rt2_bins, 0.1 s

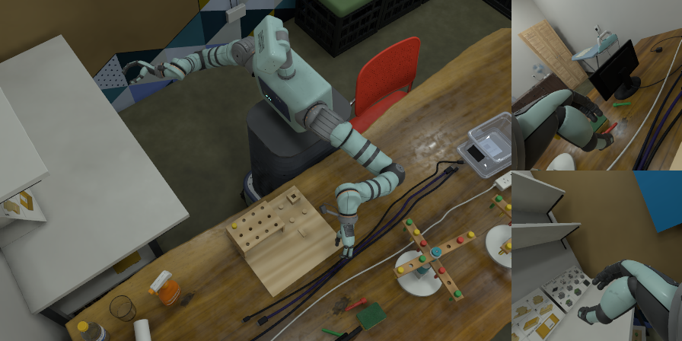R 525 -427 350, 97 -4 -23, -1 -99 15, 42, tips 13 12 104, 18 67 105, 3 67 105. L 303 607 242, 25 1 -97, -33 -94 -10, 31, tips 13 -17 104, 18 -61 105, 3 -61 105. Base. Camera 849 931 1809, -28 -41 -87, -80 60 -3

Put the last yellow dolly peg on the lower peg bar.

0 128 128 128 128 128 128 121 128 128 128 128 128 128 128 128 128 140 109 123 128 130 116 155 128 128 128 128 128 128 128 128 128 128 128 128
